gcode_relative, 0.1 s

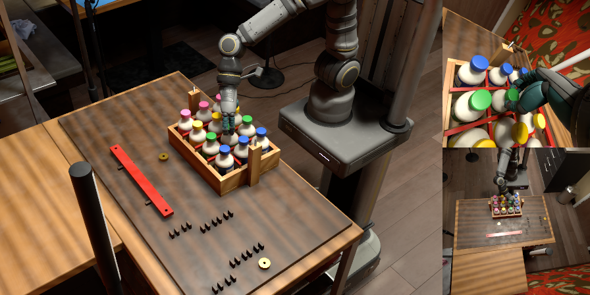R 403 -47 139, 0 0 -100, 71 71 1, 23, tips 13 21 104, 21 56 105, 6 56 105. Base. Camera 994 734 977, -43 -59 -68, -81 58 0

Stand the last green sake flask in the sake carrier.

G91 G1 X0.0 Y0.0 Z0.0 A0.0 B0.0 C0.0 S25.5
M100 (thumb) 0.0 -2.1 0.0
M100 (index) 0.1 2.1 0.1
M100 (middle) 0.0 1.9 0.3
